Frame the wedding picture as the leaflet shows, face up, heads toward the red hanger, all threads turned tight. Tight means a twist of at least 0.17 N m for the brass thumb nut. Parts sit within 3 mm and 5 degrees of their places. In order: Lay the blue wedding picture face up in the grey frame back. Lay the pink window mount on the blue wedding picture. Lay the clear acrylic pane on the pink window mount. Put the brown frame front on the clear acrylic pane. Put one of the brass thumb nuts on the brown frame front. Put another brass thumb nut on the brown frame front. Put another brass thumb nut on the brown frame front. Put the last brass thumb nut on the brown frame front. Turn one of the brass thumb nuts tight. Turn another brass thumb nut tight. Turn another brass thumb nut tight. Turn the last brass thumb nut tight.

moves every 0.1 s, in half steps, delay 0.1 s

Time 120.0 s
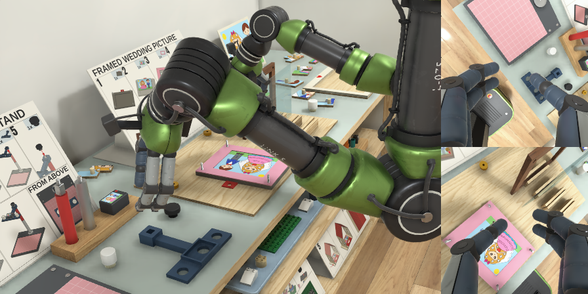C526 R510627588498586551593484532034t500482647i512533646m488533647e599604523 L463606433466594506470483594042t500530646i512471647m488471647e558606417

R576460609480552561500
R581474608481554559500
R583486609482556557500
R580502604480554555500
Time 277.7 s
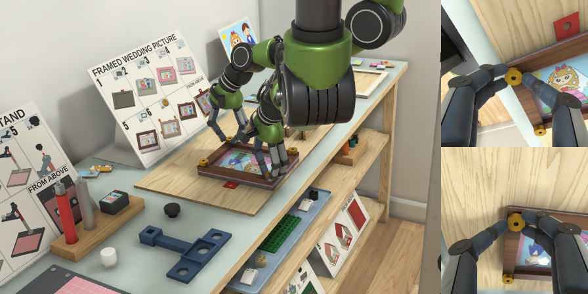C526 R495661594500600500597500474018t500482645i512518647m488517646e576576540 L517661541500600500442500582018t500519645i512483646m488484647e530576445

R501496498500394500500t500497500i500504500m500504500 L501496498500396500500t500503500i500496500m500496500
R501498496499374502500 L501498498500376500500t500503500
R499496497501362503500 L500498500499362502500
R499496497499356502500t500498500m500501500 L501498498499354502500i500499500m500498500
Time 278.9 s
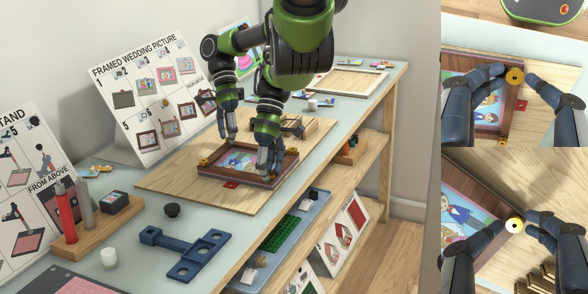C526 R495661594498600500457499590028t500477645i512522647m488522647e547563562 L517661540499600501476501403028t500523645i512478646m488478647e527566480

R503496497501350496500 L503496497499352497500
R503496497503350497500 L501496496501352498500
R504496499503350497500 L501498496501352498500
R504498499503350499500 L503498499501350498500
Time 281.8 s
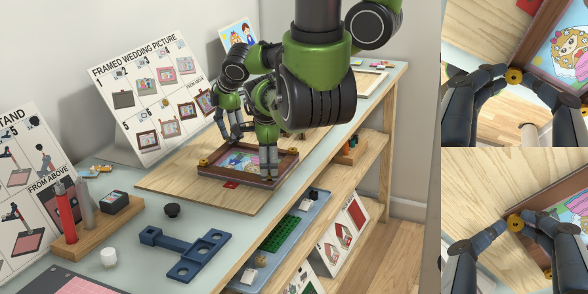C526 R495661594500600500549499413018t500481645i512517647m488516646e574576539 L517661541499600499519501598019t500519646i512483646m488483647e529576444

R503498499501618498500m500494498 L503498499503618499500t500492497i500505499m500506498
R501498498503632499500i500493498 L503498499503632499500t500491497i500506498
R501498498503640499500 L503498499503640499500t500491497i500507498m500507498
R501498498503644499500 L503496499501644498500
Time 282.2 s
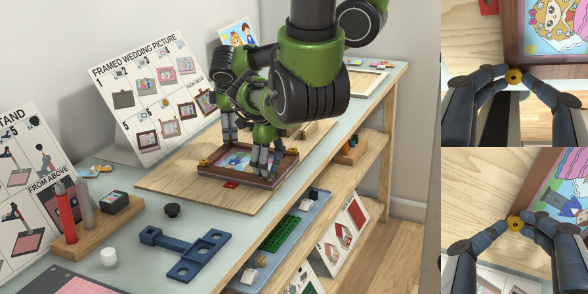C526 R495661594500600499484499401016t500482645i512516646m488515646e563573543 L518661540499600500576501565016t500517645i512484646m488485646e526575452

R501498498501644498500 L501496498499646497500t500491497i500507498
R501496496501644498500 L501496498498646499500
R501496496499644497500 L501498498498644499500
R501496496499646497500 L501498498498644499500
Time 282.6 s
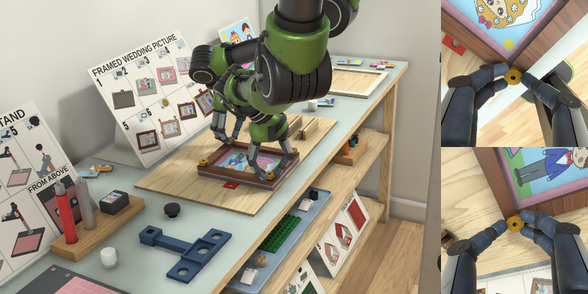C526 R496662594499600500423500436016t500482645i512515646m488514645e553569548 L518661540499600501600501499016t500517645i512484646m488484646e523573463

R501496496499646497500 L501498498498644499500
R499496496498646499500 L499496497497646501500
R499498496498644499500 L501496498497646501500
R499498496497646501500 L499498497497646501500
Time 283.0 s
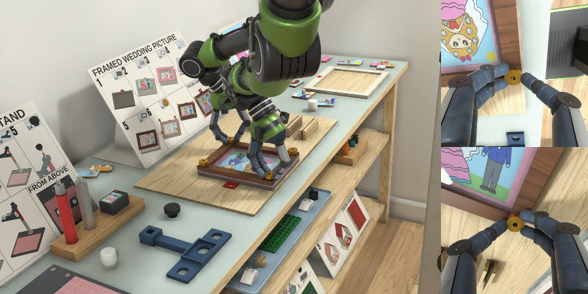C526 R496662594500600501403500524016t500482645i512515646m488514646e542562559 L517662540500600502559501419015t500517645i512484646m488484646e523567478

R499496496497646501500 L499498497497646501500
R499496496497646501500 L499498497499646504500
R497498495497646501500 L499498497499646504500
R497498497499646502500 L501498498501646504500
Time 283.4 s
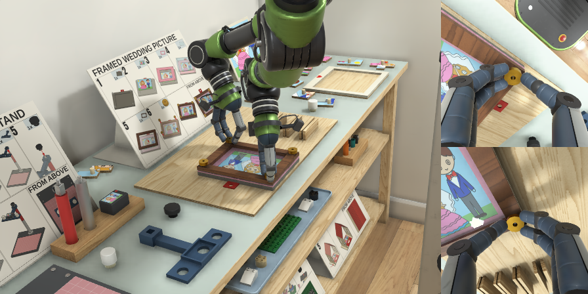C526 R495662593501600501452500588016t500482645i512515646m488515646e548564562 L517661540501600501481501402016t500517645i512484646m488484646e527567479

R497498497499644502500 L500498500501646504500
R499498497499644502500 L498498499501646504500
R499498497499644502500 L498498499501646504500
R501498498499646502500 L498498499501646503500
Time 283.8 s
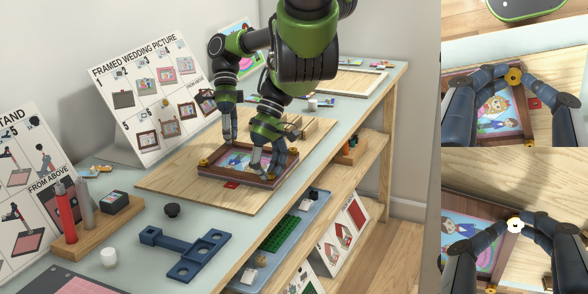C526 R495662593501600501532499595015t500482644i512514646m488516646e560570556 L517661540501600500415501448015t500517645i512484646m488484646e531571468

R501498498499646502500 L499500497501648503500
R501498498502644501500 L499498497501648503500
R501498498502640501500 L501498498503644503500
R501498496502634501500 L501498498503636503500
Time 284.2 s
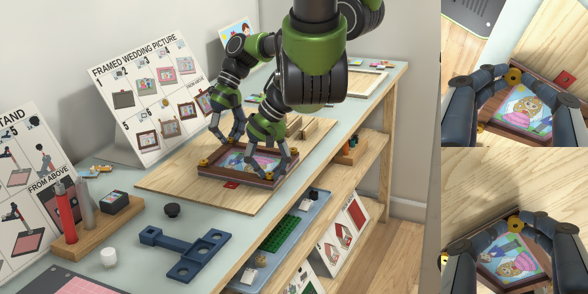C526 R495662594502600500592499540015t500483644i512514646m488516646e571575545 L517661540501600499404501528015t500517645i512484646m488484646e531575454

R501498498503616503500 L500498500506616502500
R499498497503576503500i500496498m500492497 L500498500506576502500
hold
L499498502504514501500
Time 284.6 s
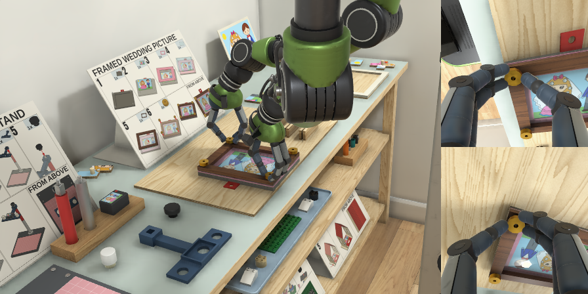C526 R495662594501600499598499481015t500483644i512514645m488518646e575576540 L517662540500600499436501577015t500517645i512484646m488485646e530576446

Rm500489497
Li500508497
hold
R501498496t500506498i500497499m500491497 Lt500494498i500508497m500506498
R502498494500496500500t500503499i500499500m500496499 L501498498502498501500t500497499i500503499m500503499
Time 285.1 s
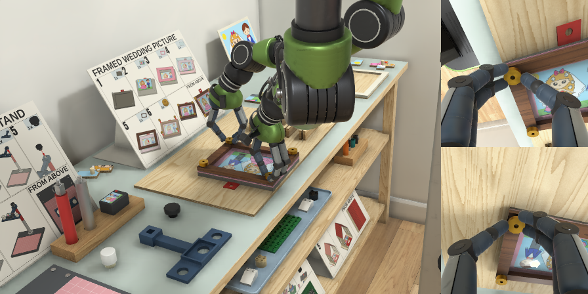C526 R495662594500600500598500479015t500484644i512513645m488518647e576576540 L517661540500600500438500579015t500517645i512483646m488485646e530576446

R501498492500492500500t500499500i500501500m500501500 L501498496502492501500t500501500i500499500m500499500
R501496492500476500500t500498500i500502500m500502500 L502496494500474500500t500502500i500498500m500498500
R501494492500454500500t500497500i500503500m500503500 L502494494500454500500t500503500i500497500m500497500
R502494494500420500500t500497500i500503500m500504500 L501494496500420500500t500503500i500496500m500496500
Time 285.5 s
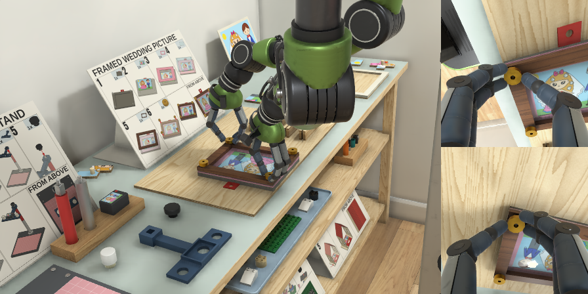C526 R495661593500600500599500487019t500481644i512516646m488519647e575576540 L517661540500600500432500574020t500519645i512482646m488483646e530576446

R501494496500388500500m500503500 L499496496500390500500i500497500m500497500
R501496498500366500500 L501498498500366500500
R500500500497358501500i500503500 L500500500499358502500m500498500
R498500499497390501500t500499501i500503501 L498498499499390504500t500501500
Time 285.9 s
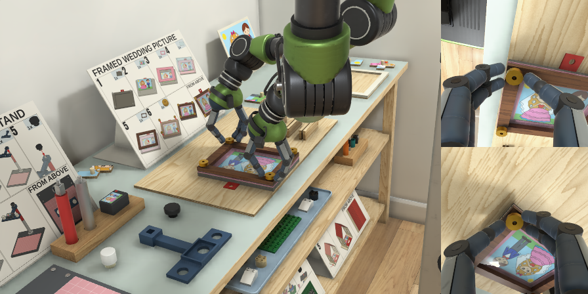C526 R495661592501600501588498547024t500479644i512518646m488522647e569574548 L517661539501600501402501521025t500521645i512479646m488480646e531575457

R499498497496436501500t500498501i500504501 L499498497499436504500
Lt500502500i500499500m500499500
hold
R501496496500498500500t500499500
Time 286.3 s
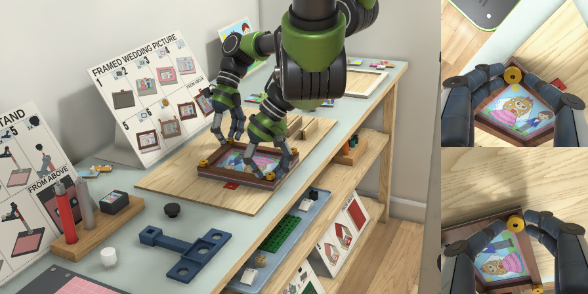C526 R495661593500600500564500577027t500477645i512522647m488522647e565572552 L517661540499600501401499483027t500523645i512478646m488478646e531573462

hold
R500500500
hold
hold
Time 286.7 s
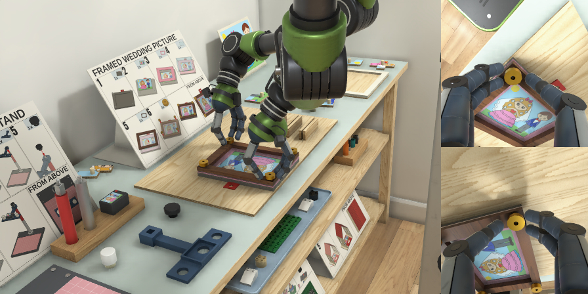C526 R495661592500600500564500577028t500477645i512522647m488522647e564572552 L517661540499600500402499483028t500523645i512478646m488478646e531573462

Rt500506500i500493500m500493500 L501498498499500497500t500495500i500506500m500506500
R501496498502502501500t500512500i500489500m500488500 Lt500489500i500511500m500512500
R501496498502504501500t500504500i500498500m500498500 L500498500499502497500i500511500m500511500
R501498498502508501500t500506498i500494498m500494498 L500500500501508498500t500498499i500501499m500502499
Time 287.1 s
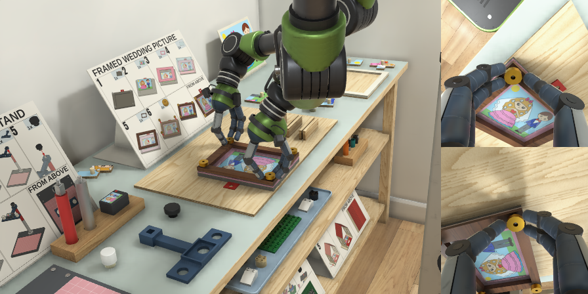C526 R495661593500600500564500577017t500482646i512517647m488517648e565572552 L517661540500600500402500483017t500518645i512483647m488483647e531573463

R501500498502520501500t500515492i500488494m500488494 L500502500500522500500t500490495i500506497m500508496
R500500500500536500500t500523488i500481492m500481492 L501502498500536500500t500481490i500513493m500514493
R500500500500550500500t500522489m500481492 L503502499502550501500i500514494
R501500498500558500500t500521490i500483493m500480492 L503500499502558501500t500481492i500516494m500516494
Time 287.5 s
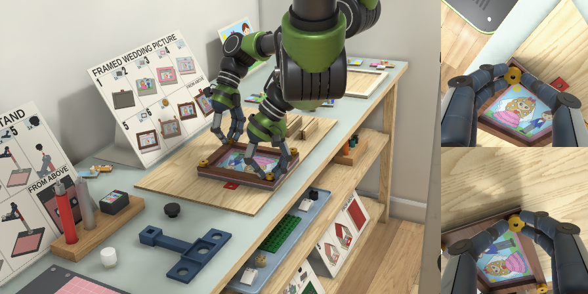C526 R494661593500600500574500568013t500485643i512514646m488516646e567573550 L517661540500600499400500496014t500516644i512484646m488485646e531574460

R501504496500564500500t500515493m500481492 L503502497502564501500t500480491i500519493m500517493
R501504496500566500500t500516493i500486494 L501502496500566500500i500520492
R501506496500570500500 L500506494501570498500t500486494i500518493
R501506496500570500500 L499508496501568498500t500485493
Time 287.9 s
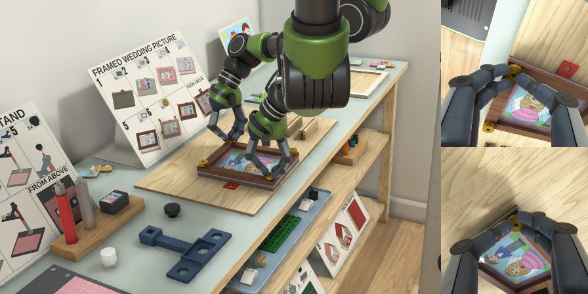C526 R494661593500600500591500542007t500489642i512511645m488515646e570574546 L517660541500600500404500526006t500510642i512485646m488489645e531575455

R501506496500552500500 L499508496500552500500
L499508496500530500500
R499506496500512500500
L497508495
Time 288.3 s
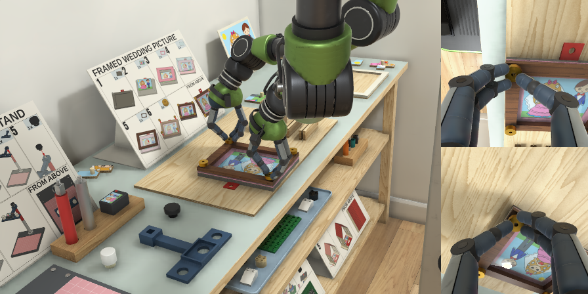C526 R494660593500600500599500513006t500490642i512511645m488515646e573575543 L518660541500600500416500555006t500510642i512484646m488489645e530576450

hold
hold
R501502496t500512494i500489494m500485494 L499502497t500488494i500515494m500510495
R503498499500500500500t500496500i500504499m500500499 L501498498500500500500t500503501i500500499m500496500
Rt500478503i500518501m500517501 Lt500522504i500484501m500479502
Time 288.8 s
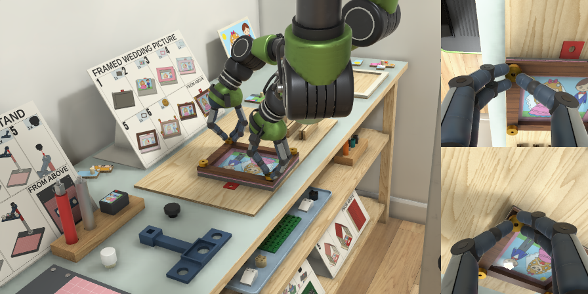C526 R494660593500600500599500512007t500489642i512512645m488515646e574575542 L518660541500600500417500555007t500510642i512484646m488489645e530576449

R501496498t500475504i500526502m500523501 L501496498t500528504i500481501m500478502
R501490498t500472503i500524502m500523501 L501490498t500530503i500478500m500475501
R502476494502502501500t500486501m500512500 L501478496t500514500i500487500m500486500
R507454490503502505500t500494500i500506500m500504500 L502456488506502500500i500494500
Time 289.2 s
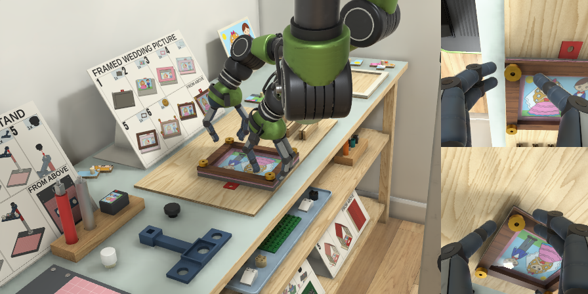C526 R494659593500600501599500512059t500461645i512537647m488538647e574576542 L517659541500600500417500555059t500540645i512463646m488464646e530576449

R513430485507502511500 L500432479512502502500t500499500i500499500m500498500
R523406482513502519500 L502408469522502503500
R531392476517502526500 L504392461530500503500
R535388476520500530500 L505390458534500505500
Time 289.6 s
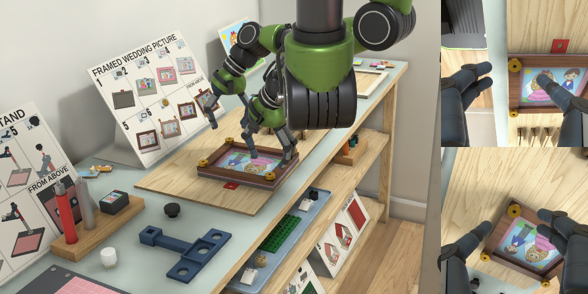C526 R497646591491599506599508511061t500460645i512538647m488538647e584577534 L518646537499599510417493556060t500539645i512462647m488462646e530577436

R533394477518500529500 L505396459534500505500
R527412481515500524500 L504414468530500503500
R519434485513500519500 L504434476522500503500
R513460492 L502460486
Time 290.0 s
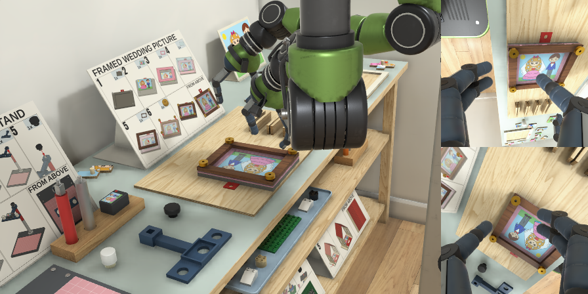C526 R501630588477596516597522512061t500460645i512538647m488538647e595576523 L518630532497596528417482553060t500539645i512462647m488462646e529575421

L502480494506500502500
hold
hold
hold
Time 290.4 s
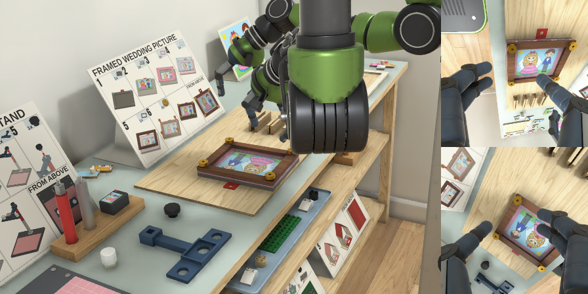C526 R502628588474595517596524513061t500460645i512538647m488538647e597575522 L518628531496595530418480553060t500539645i512462647m488462646e529575419

hold
hold
hold
L503500499
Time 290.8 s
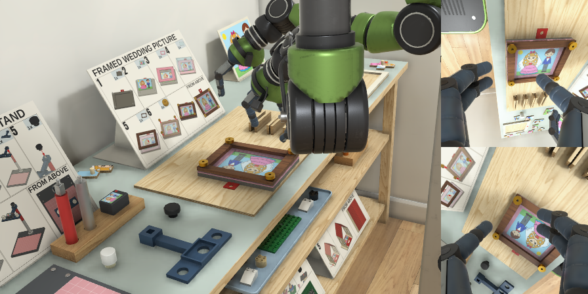C526 R502628588474595517596523513061t500460645i512538647m488538647e597575522 L518628531496595530418480553060t500539645i512462647m488462646e529575419

hold
hold
hold
hold
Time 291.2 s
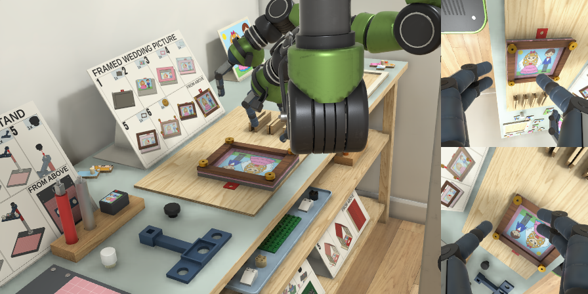C526 R502628588475595517596523513061t500460645i512538647m488538647e597575522 L518628531496595530418480553060t500539645i512462647m488462646e529575419

done
